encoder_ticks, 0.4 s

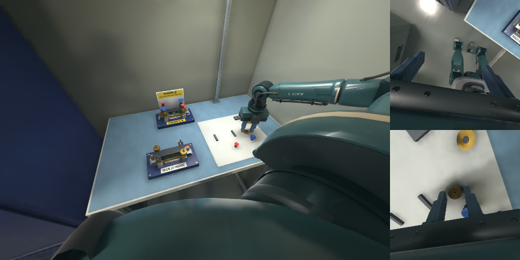R joints 52 96 -72 105 -91 70 -134, 322 -512 22, 0 0 -100, -59 -81 0, 33. L joints 148 55 -109 121 -48 99 -116, 300 217 337, 0 0 -100, 0 -100 0, 110. Torso joints 452. Base. Head -34 46. Camera 96 -46 478, 58 -40 -71, -57 -82 0
2638,3141,1224,3239,1009,2839,519,33,3731,2679,805,3427,1503,3180,726,110,452,0,0,2048,1656,2566

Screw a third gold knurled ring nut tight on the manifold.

2630,3135,1217,3234,1003,2825,521,33,3731,2679,805,3427,1503,3180,727,110,452,0,0,2048,1658,2565
